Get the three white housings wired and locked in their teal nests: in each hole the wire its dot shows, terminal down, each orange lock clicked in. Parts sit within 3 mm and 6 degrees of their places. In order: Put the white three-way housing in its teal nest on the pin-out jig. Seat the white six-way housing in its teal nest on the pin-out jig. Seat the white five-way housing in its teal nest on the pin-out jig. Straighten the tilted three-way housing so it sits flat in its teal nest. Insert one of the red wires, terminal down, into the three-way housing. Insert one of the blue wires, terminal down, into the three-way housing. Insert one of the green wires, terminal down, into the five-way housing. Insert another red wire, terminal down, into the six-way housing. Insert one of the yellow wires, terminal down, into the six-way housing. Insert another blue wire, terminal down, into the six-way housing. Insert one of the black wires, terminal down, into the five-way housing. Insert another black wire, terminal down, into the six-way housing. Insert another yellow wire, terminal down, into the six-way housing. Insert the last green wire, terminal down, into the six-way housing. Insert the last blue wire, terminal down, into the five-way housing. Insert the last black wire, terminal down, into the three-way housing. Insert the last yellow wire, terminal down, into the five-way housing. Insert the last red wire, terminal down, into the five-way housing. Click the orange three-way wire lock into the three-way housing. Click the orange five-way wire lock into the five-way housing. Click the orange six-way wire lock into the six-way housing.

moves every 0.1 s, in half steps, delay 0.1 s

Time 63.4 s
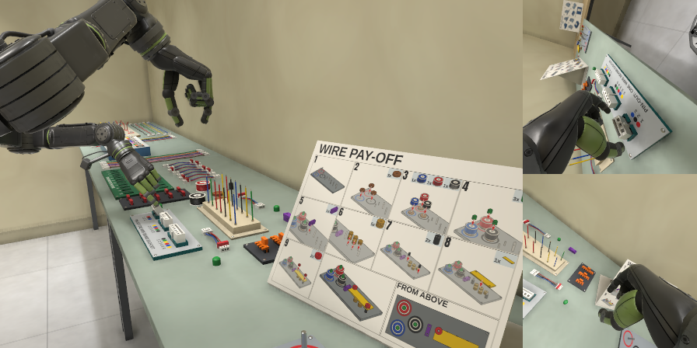C515 R469529460500600500590500543020t515522624i515571625m507544574r490540566l479540559e438506378 L421594548544587520459500591040t515491624i515416625m506456574r490460566l478461560e319551581

R497498499
hold
hold
L502512499499500498500
L504526500
L507528501499500498500
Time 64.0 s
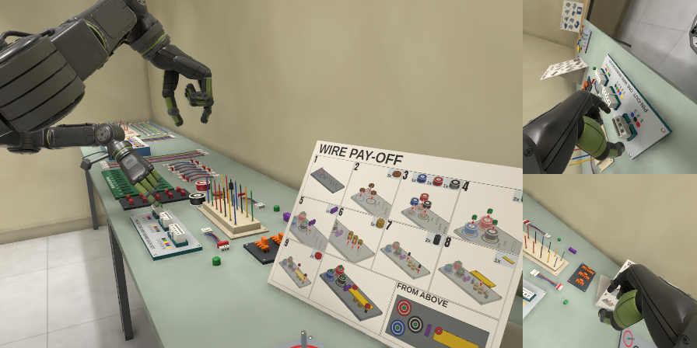C515 R469528460500600500590500543020t515522624i515571625m507544574r490540566l479540559e438506378 L421596548545587520459500591040t515491624i515416625m506456574r490460566l478461560e320552581

L507520501
L503510501499500498500
hold
hold
hold
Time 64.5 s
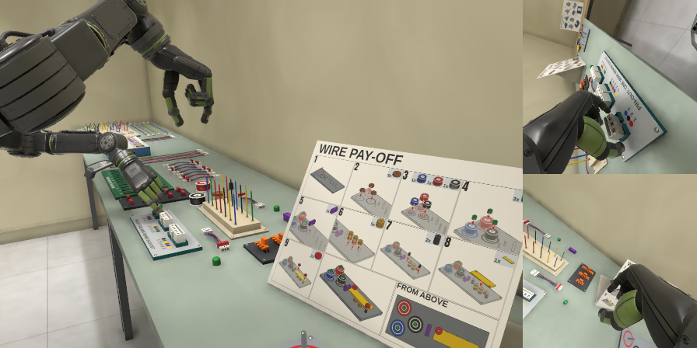C515 R469529460500600500590500543020t515522624i515571625m507544574r490540566l479540559e438506378 L422600549546587519459501591040t515491624i515416625m506456574r490460566l478461560e320554580

Lt500494500i500505500
hold
Lt500495500i500505500
Lt500496500i500505500
Li500505500
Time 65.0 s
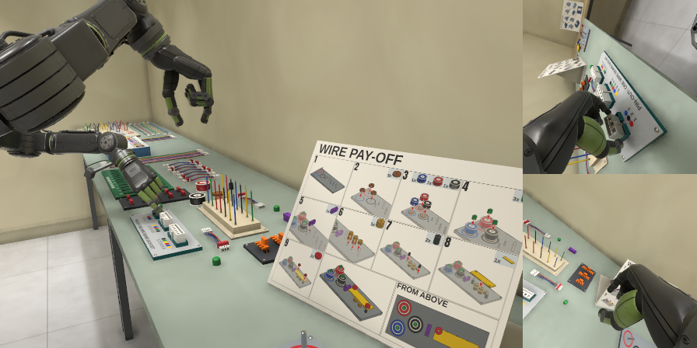C515 R469529460500600500590500543020t515522624i515571625m507544574r490540566l479540559e438506378 L422600549546587519459501591031t515485624i515422626m506456574r490460566l478461560e320554580

Lt500497500i500505500
Lt500496500i500506500
Lt500496500i500506500
Lt500496500i500501500
Lt501493499i501508498m500500499r500500499l501500499
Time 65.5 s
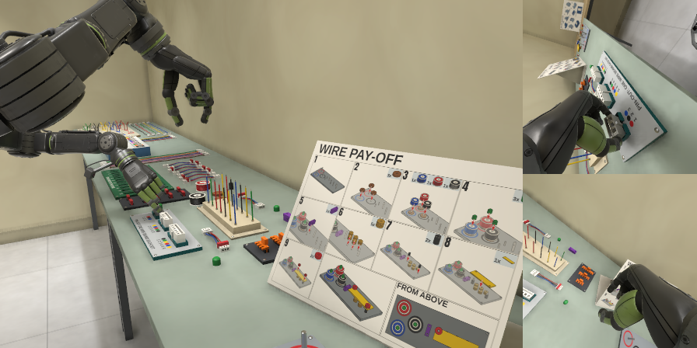C515 R469529460500600500590500543020t515522624i515571625m507544574r490540566l479540559e438506378 L422600549546587519459501591025t515481625i515427626m506456574r490460566l478461560e320554580

Lt501485497i502516496m500500497r500500497l501500497
Lt502479495i503522494
Lm500500497r500500497l501500497
Lt502479495i503522494m500500497r500500497l501500498
Lm500500497r500500497l500500498
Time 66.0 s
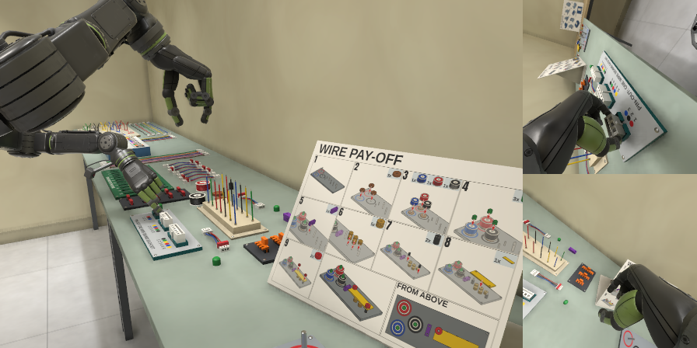C515 R469529460500600500590500543020t515522624i515571625m507544574r490540566l479540559e438506378 L422600549546587519459501591022t515480624i516428625m506456570r490460562l479461556e320554580

Lm500500497r500500497l500500498
hold
Lm500500497r500499497l500499498
L499494498
L499490498m500500497l500499498
L500488500497500503500r499499498
L500486500496500510500
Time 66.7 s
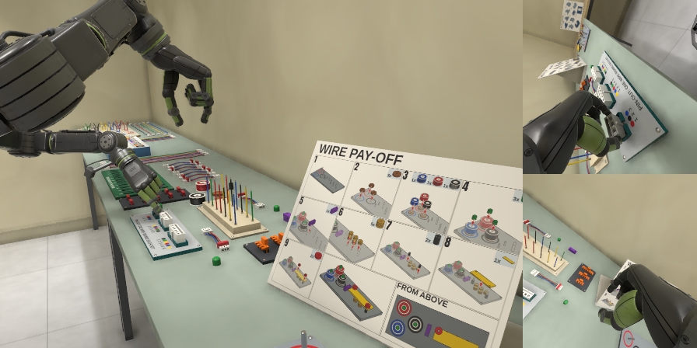C515 R469529460500600500590500543020t515522624i515571625m507544574r490540566l479540559e438506378 L422599549545587519459501591022t515480624i516429625m506456565r490459557l479459552e320553580

L504488500492498518500m500499499r500499499l500499499
L507490501489498526500
L507492501484498530500m500499499r500498499
L507494501485498532500
L505496502485498532500
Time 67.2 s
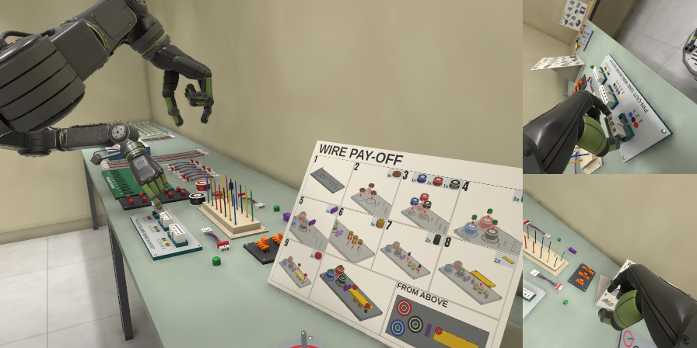C515 R469529460500600500590500543020t515522624i515571625m507544574r490540566l479540559e438506378 L423597549525596510458502591023t515480624i516429625m506455563r490457556l478458551e332553580

L504496500486498529500
L504498500488500524500
L502498499492500516500
L499498498497500508500
hold
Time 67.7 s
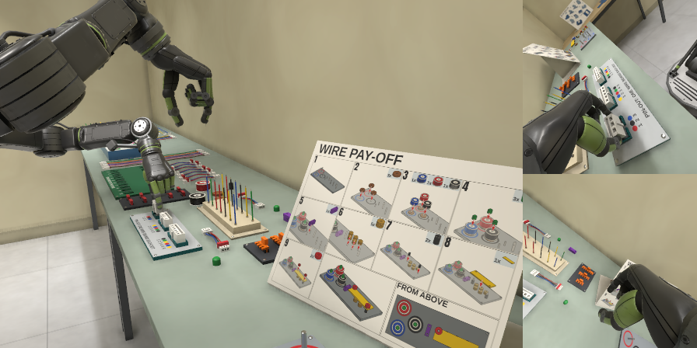C515 R469529460500600500590500543020t515522624i515571625m507544574r490540566l479540559e438506378 L424597549502600499457502590023t515480624i516429625m506455563r490457556l478458551e341553578

hold
L498498501501500502500
L499500503
L501502502
L500502500
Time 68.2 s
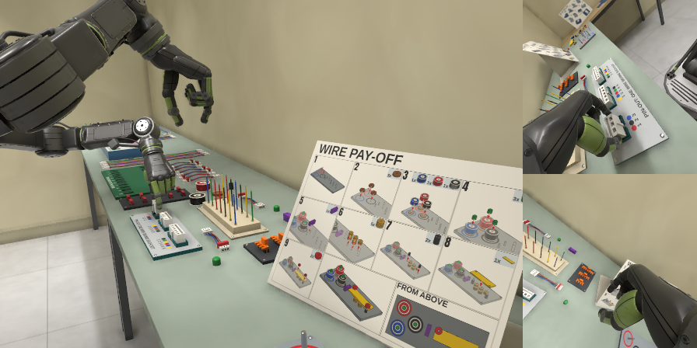C515 R469529460500600500590500543020t515522624i515571625m507544574r490540566l479540559e438506378 L424598550501600500457501590023t515480624i516429625m506455563r490457556l478458551e341553577

L499502498
L497504499
L497508499e503496501
L497508499
L498506501
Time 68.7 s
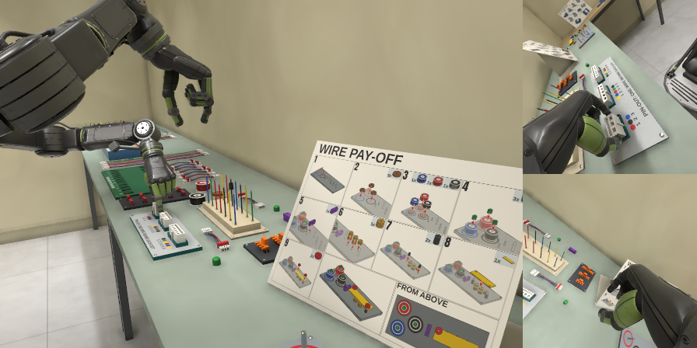C515 R469529460500600500590500543020t515522624i515571625m507544574r490540566l479540559e438506378 L424600550501600500457501590023t515480624i516429625m506455563r490457556l478458551e341553577

L500506500
hold
L497500499
hold
hold
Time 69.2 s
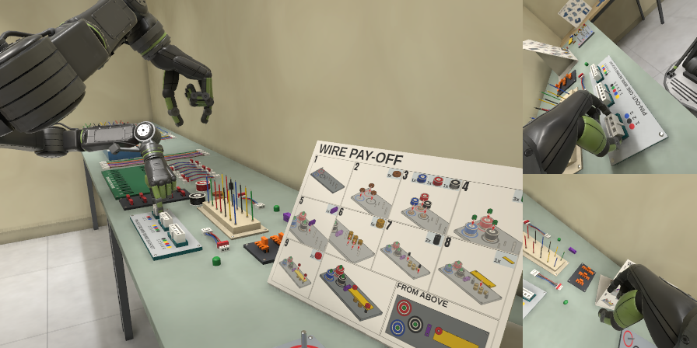C515 R469529460500600500590500543020t515522624i515571625m507544574r490540566l479540559e438506378 L424601550501600500457501590023t515480624i516429625m506455563r490457556l478458551e341554577

L497496499t502484496i501517496
Lt500494499i500506499
Lt500501500i500499500
L500496500t500503500i501497500
Lt500505500i501495500
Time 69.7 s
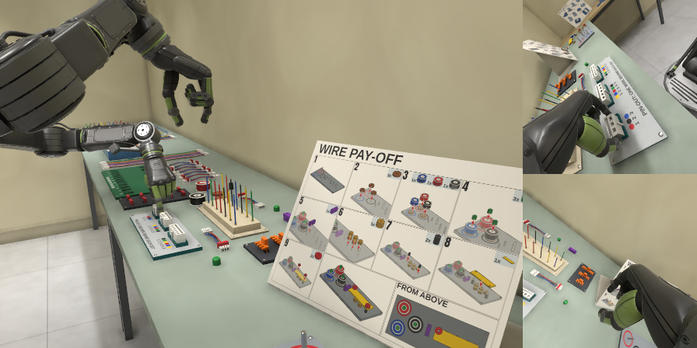C515 R469529460500600500590500543020t515522624i515571625m507544574r490540566l479540559e438506378 L424601550501600500457501590026t515482624i515426625m506455563r490457556l478458551e341554577

L499496498t500509500i500491500m500501505r500502504l500501504
L497488499t500506500m500501506l500501503
L497476499i499496500m500500506r500502507l501502506
L499462498m500500506l500501503
L499456498m500500505r500500504l500500503
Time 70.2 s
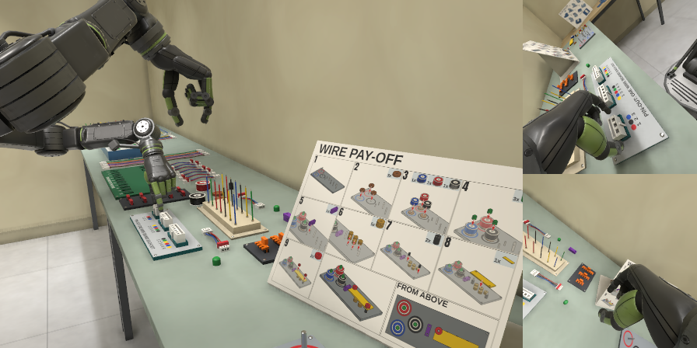C515 R469529460500600500590500543020t515522624i515571625m507544574r490540566l479540559e438506378 L424596550501600500457501590037t515489624i515418625m506456570r490460563l478461556e341552578

L497470499r500500502l500500502
Lm500500502r500500502
Lr500500502
Ll501500501
L499494498t500494500i500506500
L499470498t500488500i500512500
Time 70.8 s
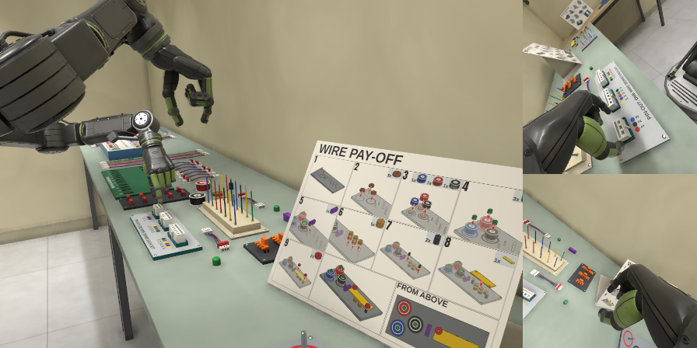C515 R469529460500600500590500543020t515522624i515571625m507544574r490540566l479540559e438506378 L424592550501600500457501590035t515488624i515419625m506456574r490459566l479461559e342551578

L499444498500498500500t500488500i500512500
L504442498500488500500t500490500i500513500
L510454498500478500500t500491500i500506500
L523466499497464499500t500492500i500506500
L539474499497450497500t500499499i500505499
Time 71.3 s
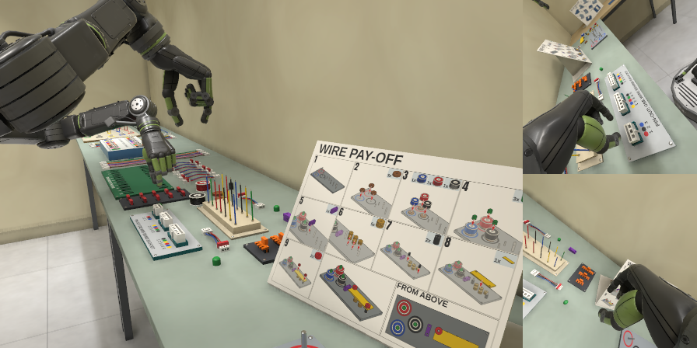C515 R469528460500600500590500543020t515522624i515571625m507544574r490540566l479540559e438506378 L427580550501600499443501582011t515471624i515435626m506456574r490459566l479461559e342546579

L549480499498440496500t501493498i502513497m500500498r500500498l500500499e507484501
L555486497498436496500t500498499i500503499m499500500r500501500l500501500
L558490498498434494500t501491498i501507498m500500498r500500498l500500499
L559494497498434494500t499501501i499494501m500500501r500500501l500500501
L559498497498434496500t500498500i500502500r499500500
